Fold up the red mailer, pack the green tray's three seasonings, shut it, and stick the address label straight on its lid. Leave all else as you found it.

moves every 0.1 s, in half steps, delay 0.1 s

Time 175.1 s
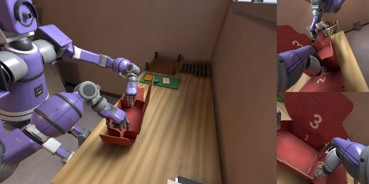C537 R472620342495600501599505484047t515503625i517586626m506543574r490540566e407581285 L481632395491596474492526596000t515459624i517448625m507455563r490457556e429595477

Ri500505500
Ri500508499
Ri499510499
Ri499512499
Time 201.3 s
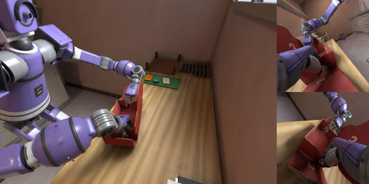C537 R482630341527596496516499599000t516540624i517552625m506545563r490543556e404581283 L478632395481593468518535592000t521458623i516447625m506455563r490457556e433596469

L485482501498498496500t498479490i504522489
R500506500 L489490501t499493497i501508497
Lt500501500i500499500
Lt500501500i500499500
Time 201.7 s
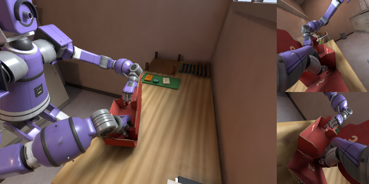C537 R482630341527596496516499599000t516540624i517552625m506545563r490543556e404581283 L475629395483593468518535592000t521459624i516447625m506455563r490457556e431596473

Lt500501500i500498500
Lt500502500i500498500
Lt499506500i499495500m500500502r500501501
Lt496508500i499494500m500501505r500502505
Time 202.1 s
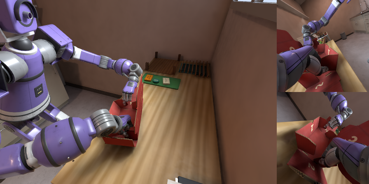C537 R482630341528596496516499599000t516540624i517552625m506545563r490543556e404581283 L475629395483593468518535592000t521462624i516444625m506455563r490457556e431596473

Lt495506500m500501504r500503507
Lm500501507r500502507
Lt497501500r500501505
Lm500500505
